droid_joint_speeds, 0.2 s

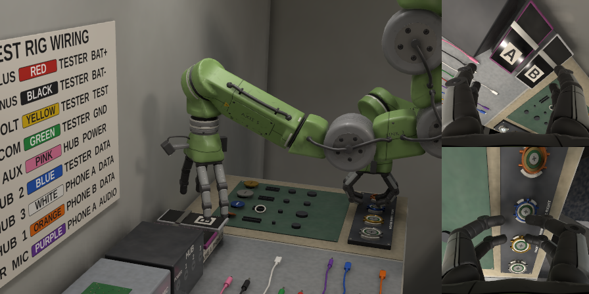R joints -33 -53 59 103 123 141 -51, 266 -85 838, 2 -4 -100, -88 -47 0, 29, tips 18 -23 131, 18 23 130, -18 23 130, -18 -22 130. L joints 24 -24 87 53 116 153 -116, 434 357 932, 1 0 -100, 88 -48 1, 126, tips 18 74 147, 18 -74 147, -18 -74 147, -18 74 147. Torso joints 701. Base. Camera -363 1279 1412, 61 -74 -29, -77 -64 2

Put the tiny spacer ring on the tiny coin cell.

[-0.21, 0.66, 0.03, -0.52, -0.56, 0.46, 1.18, 0.77, 0.000, 0.000, 0.000, 0.000, 0.000, 0.000, 0.000, 0.000, 0.000, 0.000, 0.000, 0.000, 0.00, -0.01, 0.00, 0.00, 0.00, 0.00, 0.00, 0.00, 0.000, 0.000, 0.000, 0.000, 0.000, 0.000, 0.000, 0.000, 0.000, 0.000, 0.000, 0.000, 0.000, 0.000, 0.000, 0.00]
